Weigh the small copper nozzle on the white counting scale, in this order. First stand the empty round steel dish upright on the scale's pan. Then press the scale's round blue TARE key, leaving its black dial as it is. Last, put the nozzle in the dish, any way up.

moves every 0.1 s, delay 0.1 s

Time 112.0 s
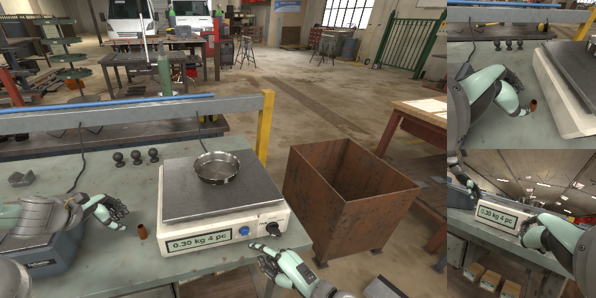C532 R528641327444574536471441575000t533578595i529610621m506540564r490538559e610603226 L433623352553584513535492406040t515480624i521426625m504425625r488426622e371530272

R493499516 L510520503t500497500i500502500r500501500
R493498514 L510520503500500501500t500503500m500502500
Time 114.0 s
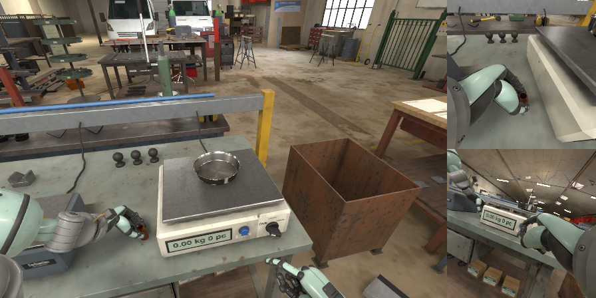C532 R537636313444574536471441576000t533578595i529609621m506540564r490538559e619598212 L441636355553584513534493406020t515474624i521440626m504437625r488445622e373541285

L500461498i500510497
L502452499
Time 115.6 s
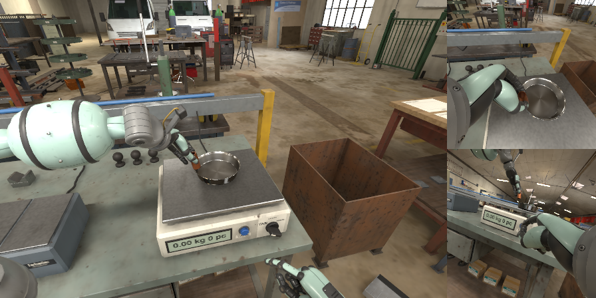C532 R537636313444574536471442576000t533578595i529609621m506540564r490538559e619598212 L484587380552584513535493407016t515470624i521439625m503439625r488444622e389549314

L534509519e544529533
L523510513e534519523
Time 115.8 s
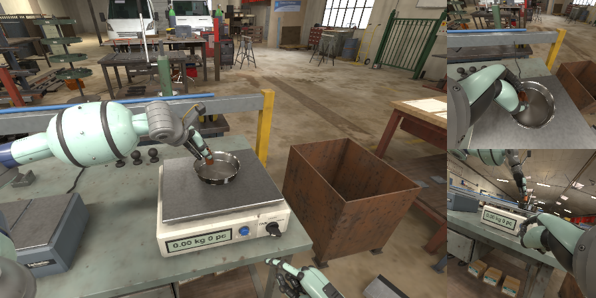C532 R537636313444574536471442576000t533578595i529609621m506540564r490538559e619598212 L493588385552584513534493406016t515470624i521439625m503439625r488444622e398556322

L512508506
L504504501
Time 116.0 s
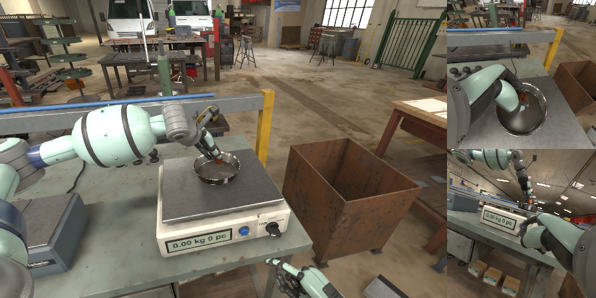C532 R537636313444574536471442576000t533578595i529609621m506540564r490538559e618598212 L499591388552584513534494406016t515470624i521439625m503439625r488444622e403559325

L500501499
hold
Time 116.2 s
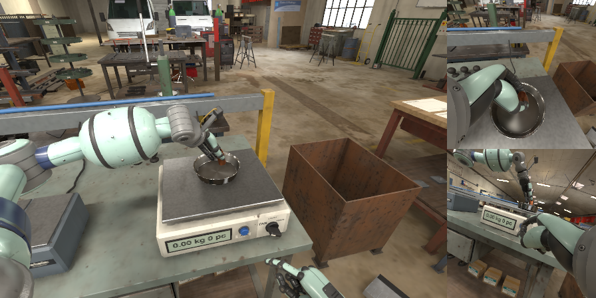C532 R537636313444574536471442576000t533578595i529609621m506540564r490538559e619598212 L500592389552584513534494406016t515470624i521439625m503439625r488444622e405560326

L499499499500500499500
hold
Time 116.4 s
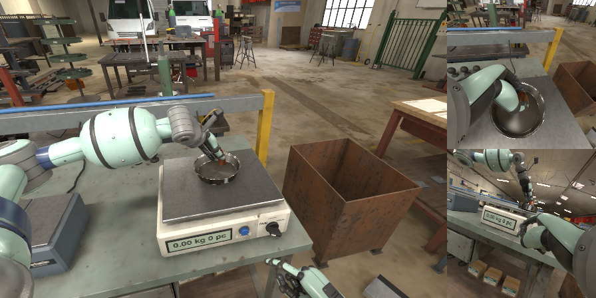C532 R537636313444574536471441576000t533578595i529609621m506540564r490538559e619598212 L500592389552584514534494406016t515470624i521439625m503439625r488444622e405560327

hold
hold
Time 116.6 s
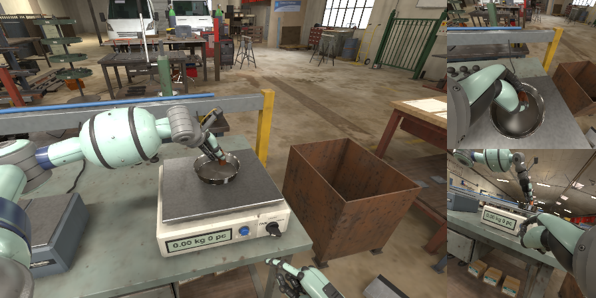C532 R537636313444574536471441576000t533578595i529609621m506540564r490538559e619598212 L500592389553584513534494406016t515470624i521439625m503439625r488444622e404560326

hold
R497498498
R496498497 L499498498
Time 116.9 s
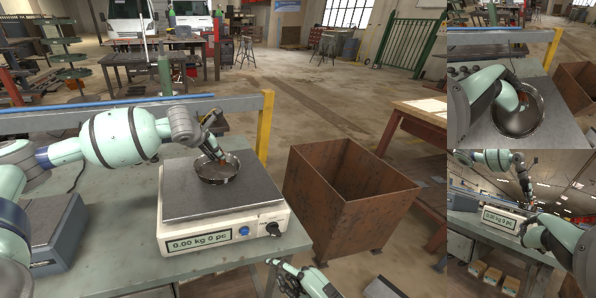C532 R537636313444574536471441576000t533578595i529609621m506540564r490538559e619598212 L500592389553584513534494406016t515470624i521439625m503439625r488444622e405560326

hold
hold
